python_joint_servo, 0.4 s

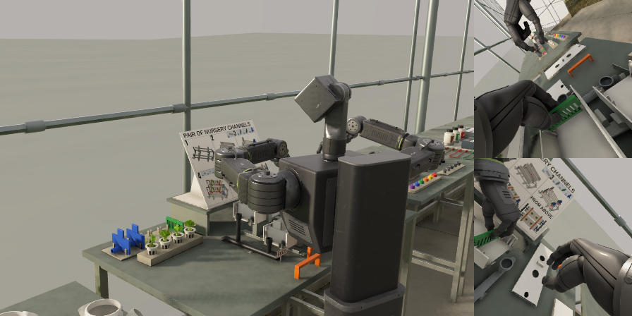R joints 110 83 -97 104 94 -57 2, 522 -380 1054, 13 5 -99, 93 34 14, 20, tips 12 23 105, 20 56 105, 5 56 105, -8 34 55, -18 33 49. L joints 91 -5 -90 66 91 -49 3, 520 -224 970, -1 -8 -100, -37 93 -7, 0, tips 12 -32 104, 20 -43 106, 4 -44 105, -9 -36 47, -18 -35 43. Torso joints 674. Base. Camera -983 931 1545, 83 -50 -24, -51 -86 2
right.servo_j([1.928, 1.440, -1.699, 1.814, 1.646, -0.991, 0.038])
right.gripper.move(0.020)
right.move_thumb(0.012, 0.023, 0.105)
right.move_index(0.020, 0.056, 0.105)
right.move_middle(0.005, 0.056, 0.105)
right.move_ring(-0.008, 0.034, 0.055)
right.move_little(-0.018, 0.033, 0.049)
left.servo_j([1.588, -0.092, -1.573, 1.148, 1.585, -0.850, 0.057])
left.gripper.move(0.000)
left.move_thumb(0.012, -0.032, 0.104)
left.move_index(0.020, -0.043, 0.106)
left.move_middle(0.004, -0.044, 0.105)
left.move_ring(-0.009, -0.036, 0.047)
left.move_little(-0.018, -0.035, 0.043)
torso.move(0.674)
base.move(0.000, 0.000, 0.000)

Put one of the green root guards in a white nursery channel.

right.servo_j([1.928, 1.440, -1.699, 1.815, 1.645, -0.991, 0.039])
right.gripper.move(0.019)
right.move_thumb(0.012, 0.024, 0.105)
right.move_middle(0.006, 0.056, 0.105)
right.move_ring(-0.009, 0.034, 0.055)
right.move_little(-0.018, 0.033, 0.050)
left.servo_j([1.544, -0.095, -1.587, 1.136, 1.567, -0.826, 0.044])
left.move_thumb(0.015, -0.046, 0.099)
left.move_index(0.018, -0.035, 0.102)
left.move_middle(0.005, -0.039, 0.102)
left.move_little(-0.018, -0.034, 0.044)
